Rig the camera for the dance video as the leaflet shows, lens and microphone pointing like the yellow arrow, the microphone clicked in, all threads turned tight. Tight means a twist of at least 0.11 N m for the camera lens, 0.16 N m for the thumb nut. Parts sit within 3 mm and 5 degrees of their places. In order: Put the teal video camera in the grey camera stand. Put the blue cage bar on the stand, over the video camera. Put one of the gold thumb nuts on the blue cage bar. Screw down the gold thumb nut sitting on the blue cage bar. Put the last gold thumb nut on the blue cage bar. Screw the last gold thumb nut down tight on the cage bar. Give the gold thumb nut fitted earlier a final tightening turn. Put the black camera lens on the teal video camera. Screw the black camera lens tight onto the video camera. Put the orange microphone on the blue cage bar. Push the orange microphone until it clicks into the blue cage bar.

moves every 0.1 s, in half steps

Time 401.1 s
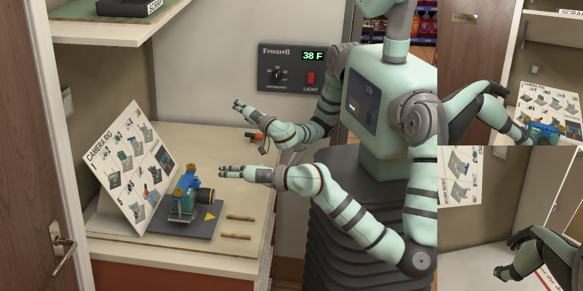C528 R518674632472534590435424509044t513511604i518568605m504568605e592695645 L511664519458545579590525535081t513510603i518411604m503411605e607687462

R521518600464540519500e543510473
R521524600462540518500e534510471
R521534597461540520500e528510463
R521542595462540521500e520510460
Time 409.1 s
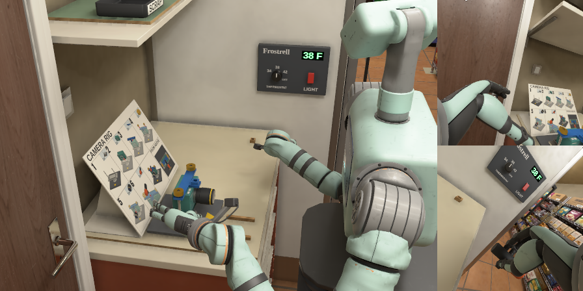C528 R560718627512594532555467577014t512525604i520551605m503552606e595699545 L474664475491544589597525497081t513510603i518411604m503411605e542687387

Rt506531486i497483492
hold
hold
hold
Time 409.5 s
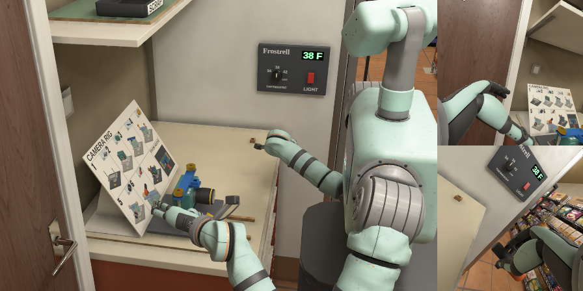C528 R560719629511594531555468577014t513525604i518551605m503551606e595699545 L475664477491545589597525497081t513510603i518411604m503411605e542687386

hold
hold
hold
hold
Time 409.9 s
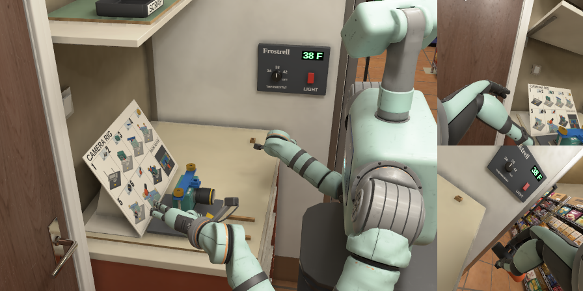C528 R560718628511594531555468577013t514525604i518551605m503550605e595699545 L474664476491544589597525497081t513510603i518411604m503411605e542687386

hold
R490478491500498500500
R475454478500494500500
R460436465501492502500
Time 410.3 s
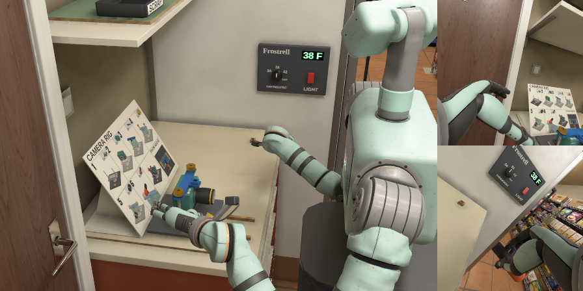C528 R556712625510594532553468579013t514525604i518551605m503550605e592700544 L474664476491545589597525497081t513510603i518411604m503411605e542687386

R447424455503490505500
R435424445505488506500e457498483
R428430441508488509500e463496491
R423440437508490509500e462496493
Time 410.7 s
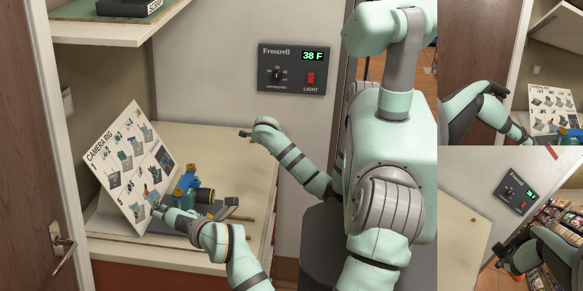C528 R541696613502593536547467582013t514525604i518551605m503550605e584699540 L474664476491545589597525497081t513510603i518411604m503411605e542687386

R420448434507490506500e459494496
R416456431505488506500e455492497
R415462429503488503500e451490498
R413468428500488500500e442486497
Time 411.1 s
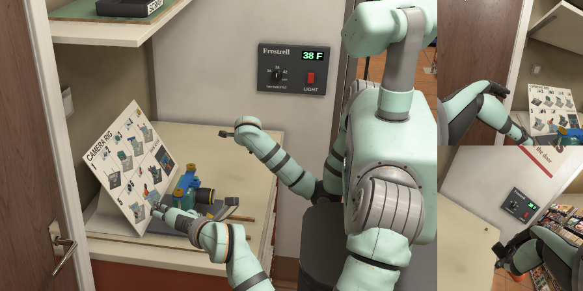C528 R522687598496592540541465584013t514525604i518551605m503550605e574698539 L474664476491545589597525497081t513510603i518411604m503411605e542687386

R411472429497488497500e436480498
R409478429494488492500e428474497
R409482429491488487500e425468492
R409484429488488484500e421462485
